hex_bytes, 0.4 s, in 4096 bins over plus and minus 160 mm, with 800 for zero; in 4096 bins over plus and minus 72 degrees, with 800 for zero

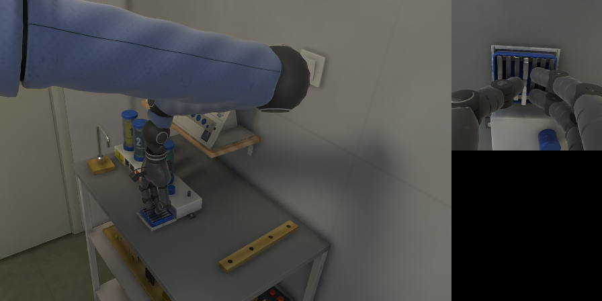R -152 769 937, -1 100 2, -62 -2 78, 7, tips 0 -15 176, 15 14 178, -15 14 178. Base. Camera 814, 4 51 86, 100 -8 0

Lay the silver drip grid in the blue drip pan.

7FF7FD830800800800FFF8007BF81380083580B80083E810800800800
